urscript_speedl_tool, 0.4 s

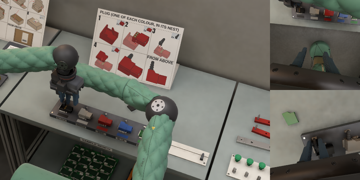R -246 1491 1328, 0 100 0, 93 0 -37, 20. L -190 1231 1105, 0 100 0, 88 0 -48, 49. Base. Camera 1532, 3 73 69, 100 -5 0

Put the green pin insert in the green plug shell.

speedl(in_tool([-0.004, 0.095, -0.124, -0.01, 0.00, 0.00]), a=5) # right
rq_move(210) # right
speedl(in_tool([0.000, -0.001, 0.000, 0.00, 0.00, 0.00]), a=5) # left
rq_move(141) # left
set_base([0.000, 0.000, 0.000])
